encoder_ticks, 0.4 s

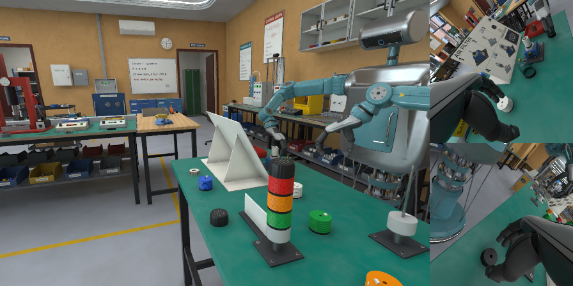R joints 91 67 -109 99 123 -52 -83, 408 -287 40, 0 0 -100, -9 100 0, 49, tips 15 15 124, 23 79 125, 7 79 125. L joints 85 53 -81 122 67 -59 27, 463 133 163, 0 0 -100, -71 71 0, 60, tips 15 -9 124, 21 -84 125, 4 -84 125. Torso joints 288. Base. Camera 1084 731 398, -29 -92 -25, -95 31 -2
3079,2812,803,3180,3451,1452,1106,49,15,15,124,23,79,125,7,79,125,3019,2656,1129,3439,2812,1376,2356,60,15,-9,124,21,-84,125,4,-84,125,288,0,0,2048

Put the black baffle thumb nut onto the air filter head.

3035,2791,805,3148,3457,1479,1073,31,15,26,123,24,70,124,6,70,124,3019,2655,1129,3438,2812,1375,2356,60,15,-9,124,21,-83,125,4,-84,125,288,0,0,2048
